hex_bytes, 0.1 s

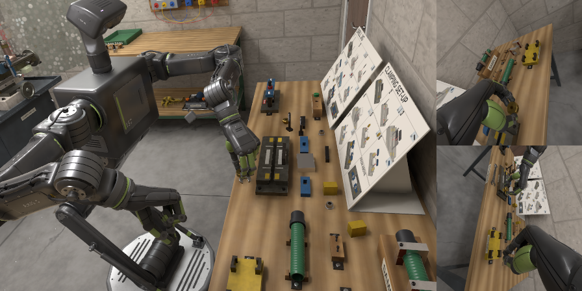R -149 502 463, 27 91 -30, 68 4 73, 0, tips 14 37 123, 19 48 125, 6 44 68, -10 41 60, -22 40 55. L -2 581 759, 1 100 0, -51 0 86, 22, tips 15 -28 124, 25 -65 125, 7 -64 125, -10 -42 56, -22 -42 51. Base. Camera 703, -6 54 84, 99 12 0

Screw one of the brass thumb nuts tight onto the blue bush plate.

800800800800800800FFF80080080080080080080080080080080080080080080071E8C07F97FD802716EDD800800800800800800800800800800800800800800800800800800
